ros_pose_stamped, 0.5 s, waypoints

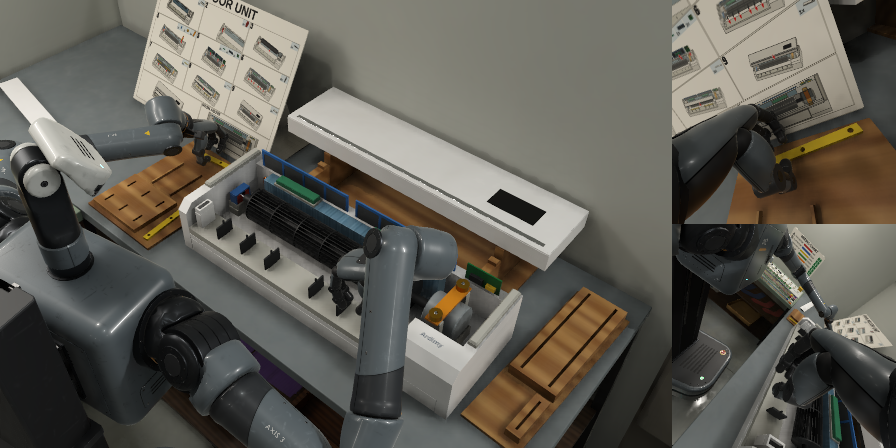R 309 -342 225, 2 7 -100, 11 99 8, 15, tips 16 31 123, 25 63 125, 6 62 124, -13 40 67. L 695 286 20, 3 -11 -99, -100 -9 -2, 12, tips 18 -26 108, 26 -66 109, 6 -44 75, -13 -40 67. Base. Camera -378 -718 1165, 62 37 -69, 51 -86 0
right_pose: {position: {x: 0.3087, y: -0.3424, z: 0.2254}, orientation: {x: 0.053, y: 0.998, z: 0.037, w: 0.008}}
right_gripper: {position: 0.0146}
right_thumb: {thumb_x: 0.0163, thumb_y: 0.0313, thumb_z: 0.1233}
right_index: {index_x: 0.0249, index_y: 0.0625, index_z: 0.1250}
right_middle: {middle_x: 0.0056, middle_y: 0.0622, middle_z: 0.1243}
right_ring: {ring_x: -0.0131, ring_y: 0.0401, ring_z: 0.0665}
left_pose: {position: {x: 0.6955, y: 0.2859, z: 0.0198}, orientation: {x: 0.737, y: -0.673, z: 0.049, w: 0.029}}
left_gripper: {position: 0.0123}
left_thumb: {thumb_x: 0.0175, thumb_y: -0.0261, thumb_z: 0.1077}
left_index: {index_x: 0.0257, index_y: -0.0660, index_z: 0.1091}
left_middle: {middle_x: 0.0056, middle_y: -0.0438, middle_z: 0.0750}
left_ring: {ring_x: -0.0131, ring_y: -0.0400, ring_z: 0.0670}
base: {forward: 0.0000, left: 0.0000, turn_left: 0.000}

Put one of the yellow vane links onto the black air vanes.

right_pose: {position: {x: 0.3084, y: -0.3425, z: 0.2253}, orientation: {x: 0.053, y: 0.998, z: 0.037, w: 0.008}}
right_gripper: {position: 0.0153}
right_thumb: {thumb_x: 0.0163, thumb_y: 0.0305, thumb_z: 0.1237}
right_index: {index_x: 0.0245, index_y: 0.0628, index_z: 0.1248}
right_middle: {middle_x: 0.0056, middle_y: 0.0628, middle_z: 0.1243}
right_ring: {ring_x: -0.0131, ring_y: 0.0400, ring_z: 0.0666}
left_pose: {position: {x: 0.6959, y: 0.2859, z: 0.0051}, orientation: {x: 0.737, y: -0.673, z: 0.049, w: 0.028}}
left_gripper: {position: 0.0124}
left_thumb: {thumb_x: 0.0176, thumb_y: -0.0260, thumb_z: 0.1077}
left_index: {index_x: 0.0257, index_y: -0.0666, index_z: 0.1089}
left_middle: {middle_x: 0.0056, middle_y: -0.0440, middle_z: 0.0755}
left_ring: {ring_x: -0.0131, ring_y: -0.0400, ring_z: 0.0674}
